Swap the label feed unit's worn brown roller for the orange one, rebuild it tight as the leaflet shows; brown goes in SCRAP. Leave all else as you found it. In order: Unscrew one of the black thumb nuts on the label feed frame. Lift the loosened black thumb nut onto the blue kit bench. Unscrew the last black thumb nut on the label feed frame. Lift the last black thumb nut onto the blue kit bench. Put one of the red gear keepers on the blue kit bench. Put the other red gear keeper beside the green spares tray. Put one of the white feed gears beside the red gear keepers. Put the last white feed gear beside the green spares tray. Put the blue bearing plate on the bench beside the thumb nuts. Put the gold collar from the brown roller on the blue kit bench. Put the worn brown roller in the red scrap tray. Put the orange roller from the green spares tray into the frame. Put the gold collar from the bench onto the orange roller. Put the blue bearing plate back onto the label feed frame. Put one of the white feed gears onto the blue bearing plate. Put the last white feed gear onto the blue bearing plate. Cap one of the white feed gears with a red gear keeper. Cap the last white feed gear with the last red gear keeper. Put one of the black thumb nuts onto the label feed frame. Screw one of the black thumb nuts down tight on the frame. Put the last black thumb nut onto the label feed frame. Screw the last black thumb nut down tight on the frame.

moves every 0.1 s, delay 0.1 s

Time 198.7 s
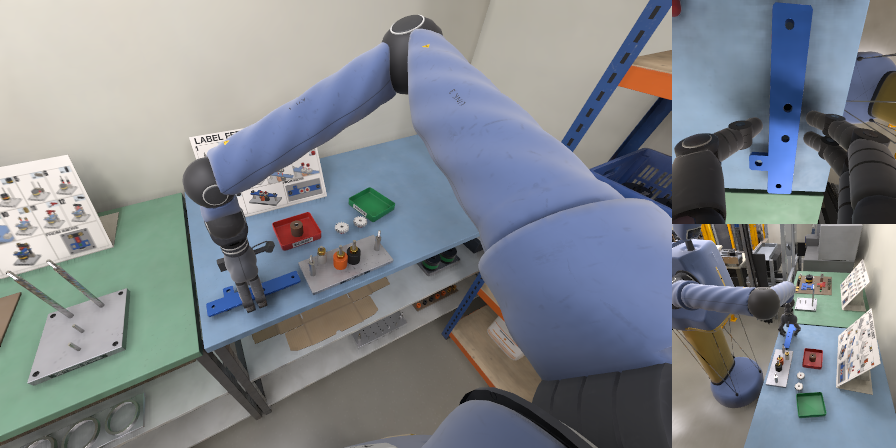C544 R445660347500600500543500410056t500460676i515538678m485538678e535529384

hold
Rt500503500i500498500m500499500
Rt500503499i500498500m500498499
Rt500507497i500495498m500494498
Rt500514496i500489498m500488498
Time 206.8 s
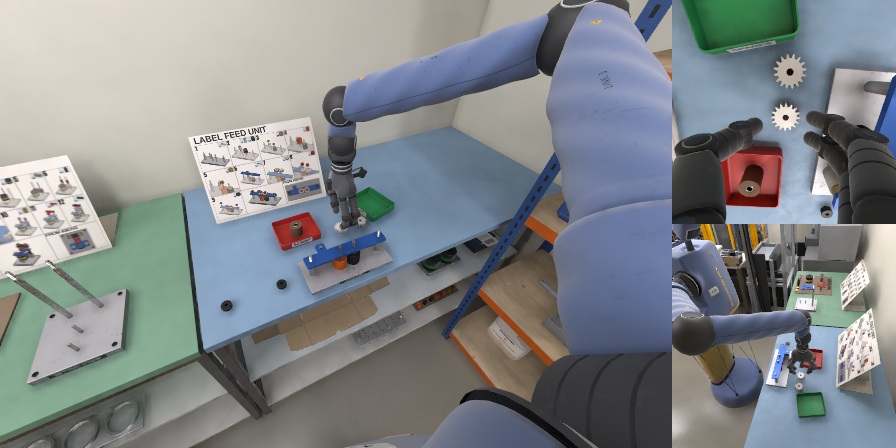C544 R506649411500600500544500410055t500461676i515538678m485538678e599520377

R499519498
R499523498
R499518498
R500510498501500501500
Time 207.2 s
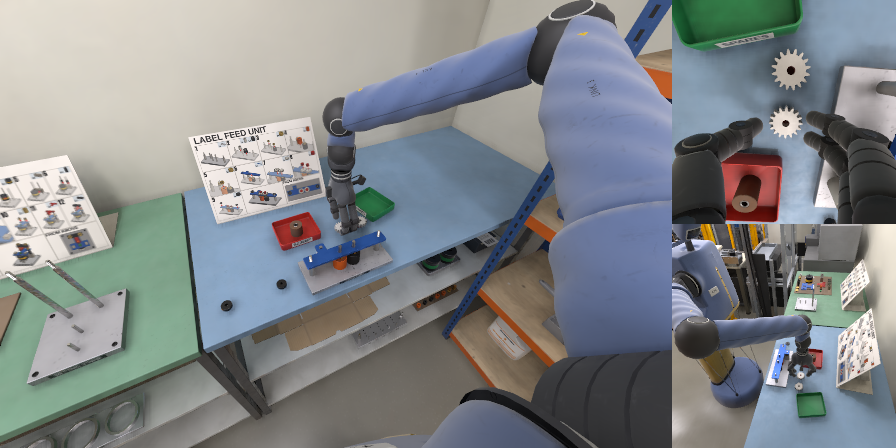C544 R506656411501600500544499410055t500461676i515538678m485538678e598524378

hold
hold
hold
Rt500504500i500496500m500496500
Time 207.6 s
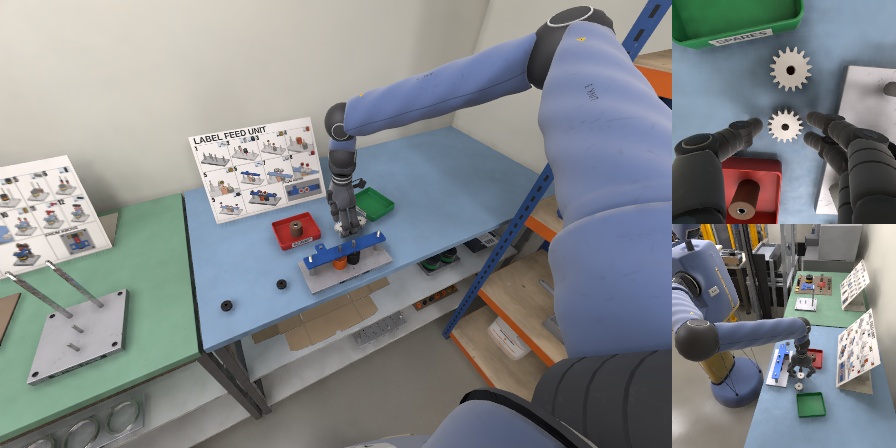C544 R506658411500600500544500410055t500461676i515538678m485538678e599526378

Rt500507500i500494500m500494500
R499499499t500503500i500497500m500497500
Rt500502500i500497500m500497500
Rt500504500i500495500m500495500
hold
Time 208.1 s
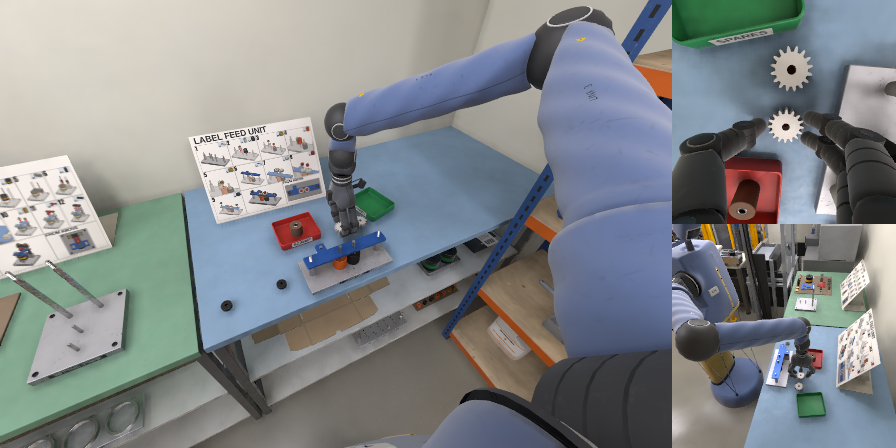C544 R506658411500600500544500410047t500465676i515534678m485534678e598526378

Ri500495500m500495500
Rt500501500i500498500m500499500
Rt500504499i500496499m500497499
Rt500506499
Rt500507498i500494498m500495498
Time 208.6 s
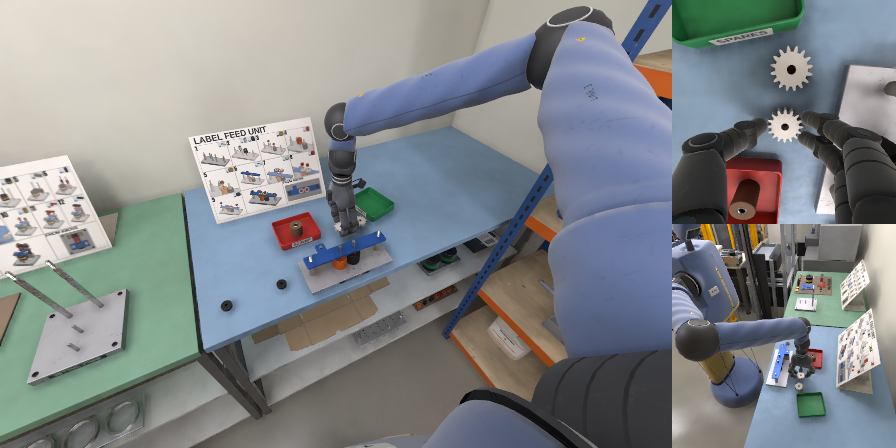C544 R506658411500600500544500410042t500467677i515532679m485531678e598526378

Rm500496499
R499500499
Ri500495499
hold
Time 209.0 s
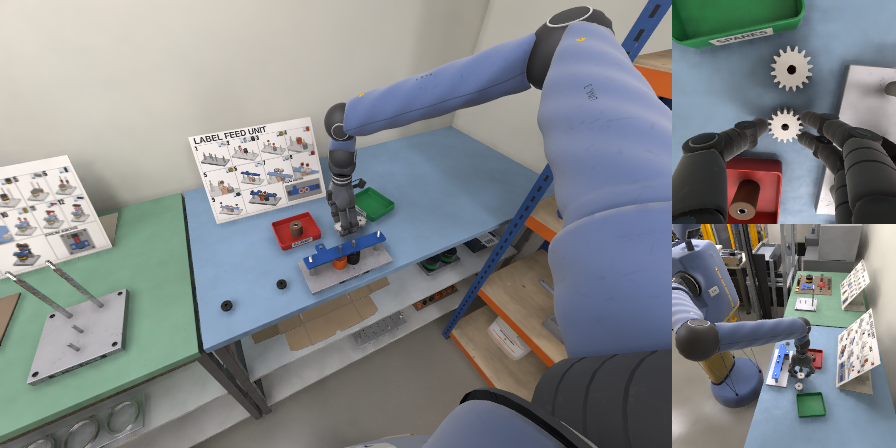C544 R506658411500600500544500410041t500468676i515531678m485530678e598526379

hold
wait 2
R500487498
R500474496e503486496
R499461489e506478493
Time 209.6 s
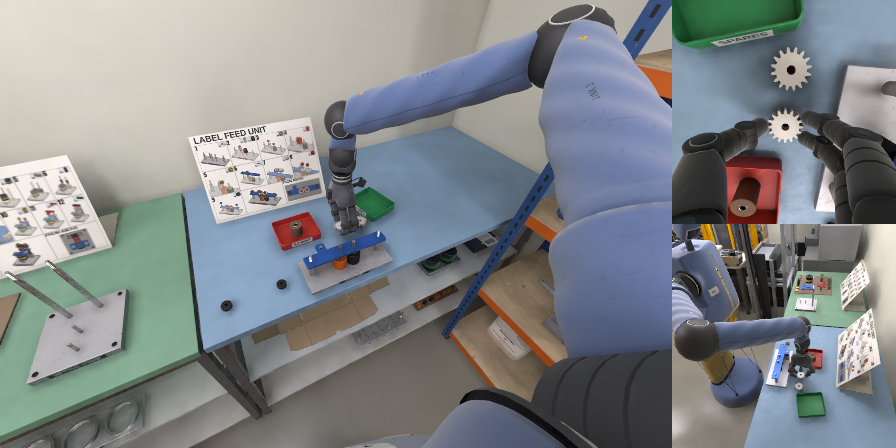C544 R506656411500600500544500410041t500468676i515531678m485530678e599525378

R498454480
R497454468
R497459457
R497471448e509484491
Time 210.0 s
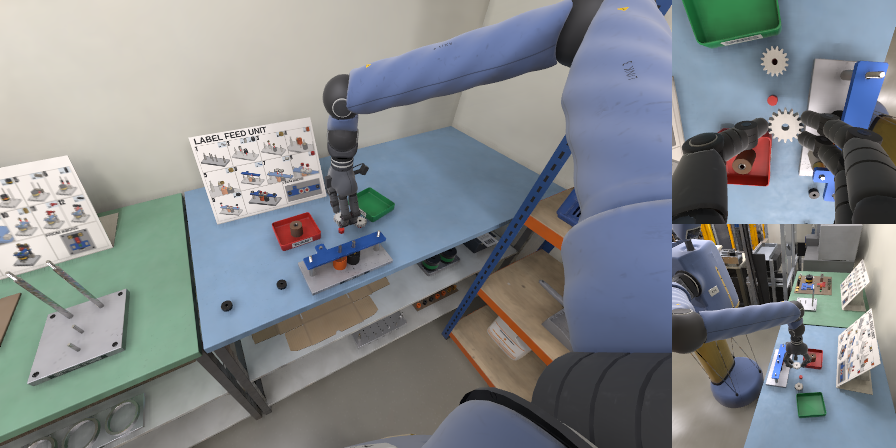C544 R505638401499600501544501410041t500468676i515531678m485530678e603516374

R496482444e506489494
R497493447e503496497
R497499455e501501500
R498505467e499506502
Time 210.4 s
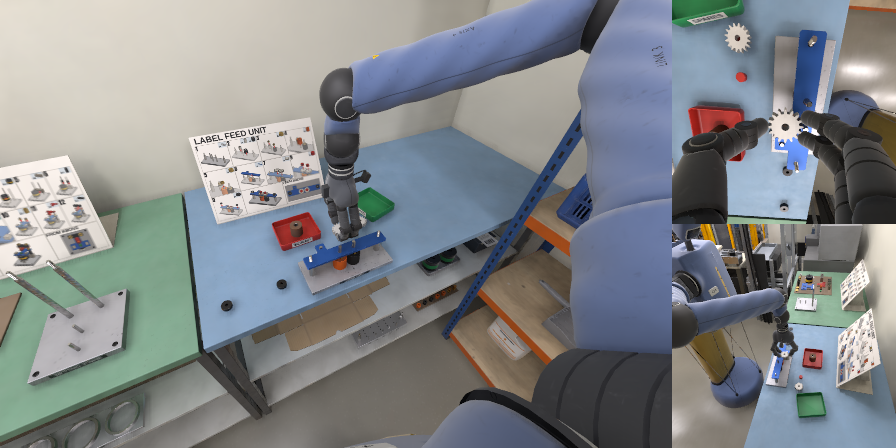C544 R505632380500600502544502410041t500468676i515531678m485530678e606510372

R498507479e499505502
R499506489e500505501
R499501495499500500500e502503500
Re503504500
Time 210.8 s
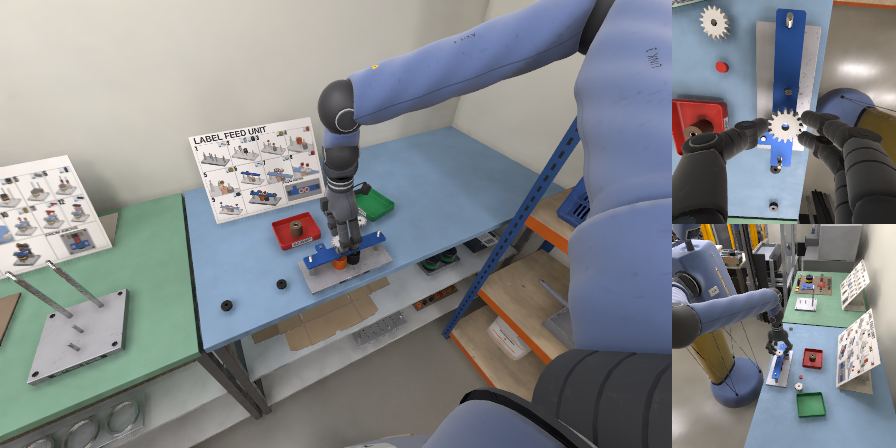C544 R505635372500600501544501410041t500468676i515531678m485530678e605511372

hold
R499499499
hold
hold
R499503499
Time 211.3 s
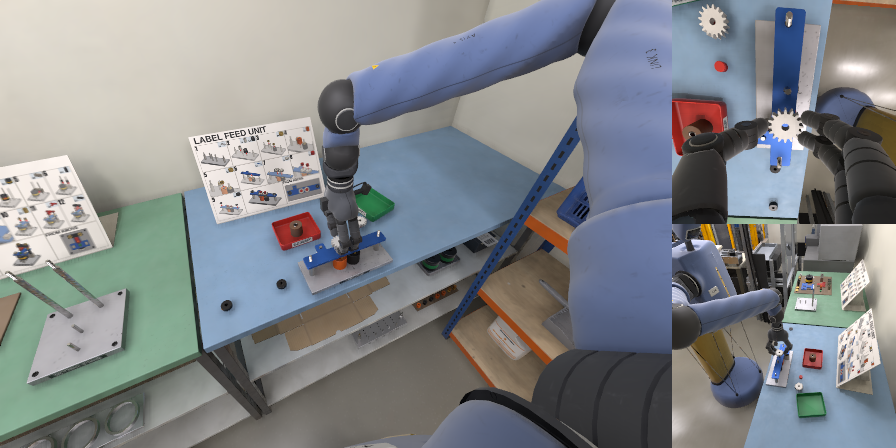C544 R504635372500600500544500410041t500468676i515531678m485530678e605511372

R499507499
R499508499
R500506498
R500503498
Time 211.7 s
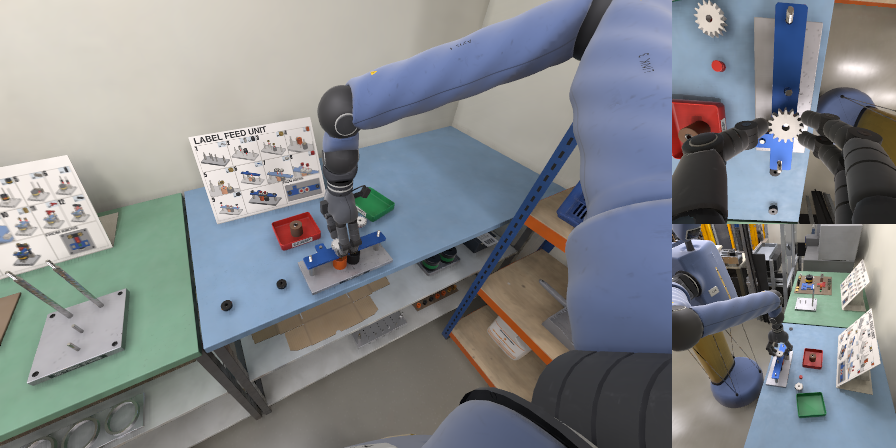C544 R504637372500600500544500410041t500468676i515532678m485530678e604513373

hold
R499499499
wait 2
R499502499
R499507499
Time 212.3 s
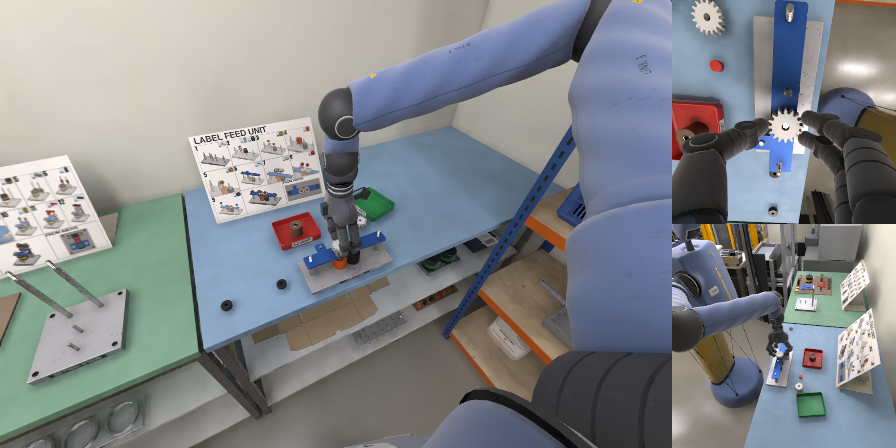C544 R504638372500600500544500410041t500468676i515532678m485530678e604514373

R499509499
R499508499
hold
hold
